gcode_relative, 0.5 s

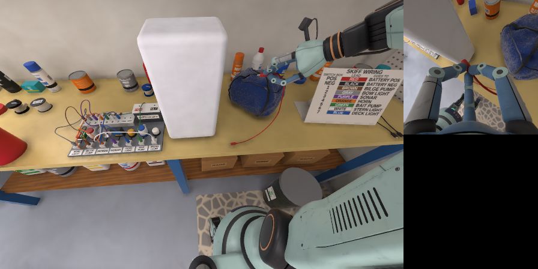R 466 -76 373, 49 52 -70, 8 -82 -57, 6, tips 0 -17 146, 8 0 140, -8 0 140. Base. Head -5 55. Camera 40 204 639, 57 -5 -82, -9 -100 0

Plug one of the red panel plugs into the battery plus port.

G91 G1 X2.2 Y-19.3 Z146.1 A-6.0 B-13.0 C-6.4 S0.4
M100 (thumb) 0.0 6.1 -0.1
